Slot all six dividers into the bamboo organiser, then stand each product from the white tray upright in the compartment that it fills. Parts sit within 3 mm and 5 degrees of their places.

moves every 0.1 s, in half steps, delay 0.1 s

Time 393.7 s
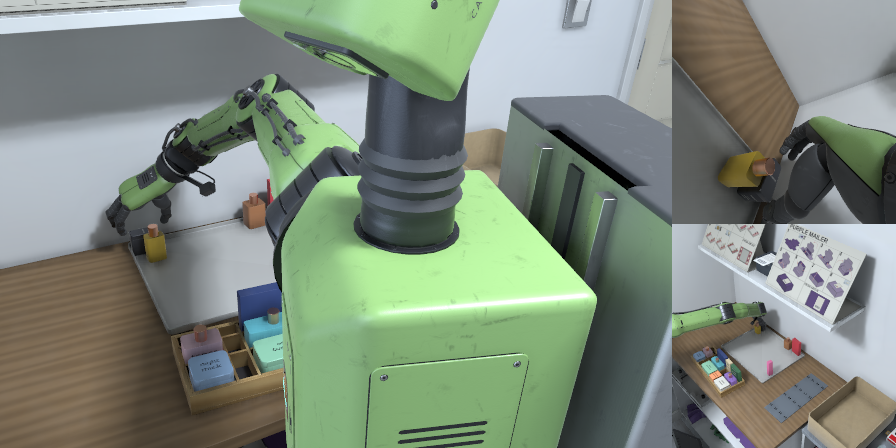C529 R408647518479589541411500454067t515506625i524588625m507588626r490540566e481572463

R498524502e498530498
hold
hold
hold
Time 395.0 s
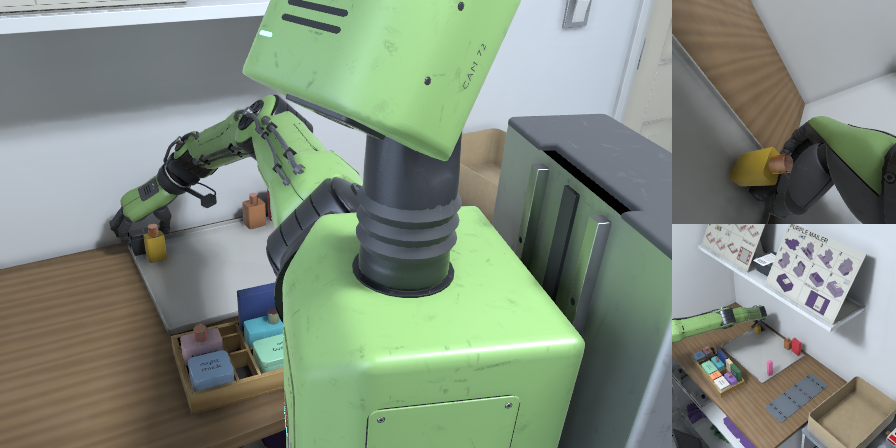C529 R408653518479589540411500454051t517514625i521580625m504580626r490540566e480578463

Rm500494499
Ri499493499m500494498
Rt500506499
hold
Rm500496499
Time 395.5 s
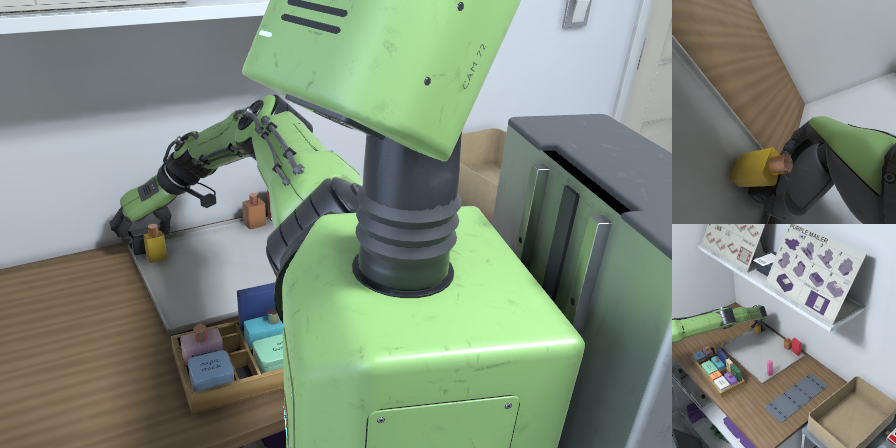C529 R408653518479589540411500454050t517512625i520577625m504577625r490540566e480578463

hold
R500498500
R500488500e502488500
R500472498e502472500
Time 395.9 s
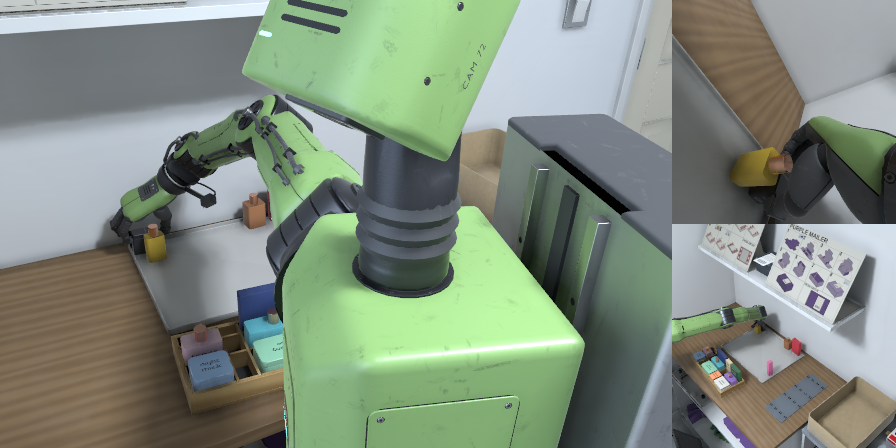C529 R408652518479589540411500454050t517512625i520577625m504577625r490540566e480578463

R500456498e500458500
R502446498e498454500
R502442498e498452498
R502448498e498454500
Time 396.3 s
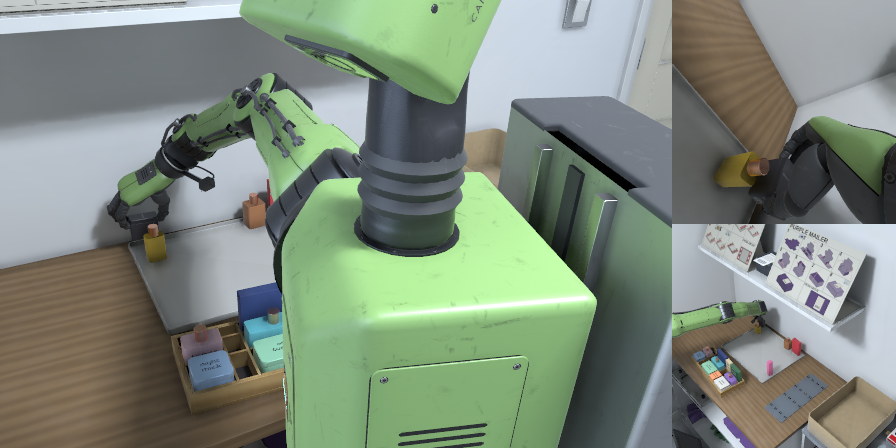C529 R408643518479589540411500454050t517512625i520577625m504577625r490540566e480570463

R502452498e500456500
R502454498e500456500
R502456498e502456500
R502466498e504460501
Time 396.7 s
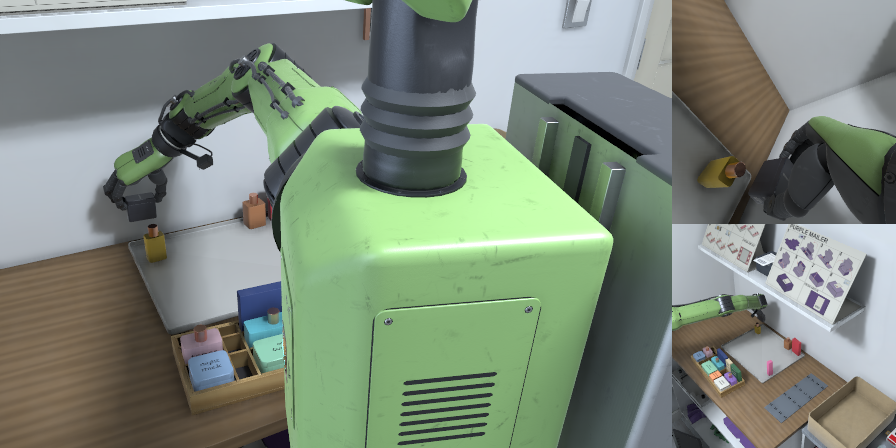C529 R408633518479589540411500454050t517512625i520577625m504577625r490540566e480560463

R502482498
hold
hold
hold
